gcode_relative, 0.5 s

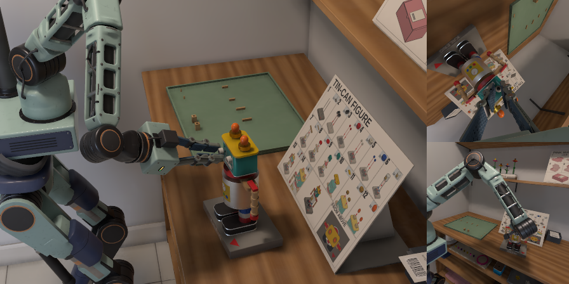R 409 -379 219, 83 35 -43, -10 86 50, 15. Base. Camera 222 -1551 1012, 14 83 -54, 98 -18 -4

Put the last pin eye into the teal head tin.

G91 G1 X7.0 Y1.1 Z-0.1 A0.0 B0.0 C0.0 S0.3
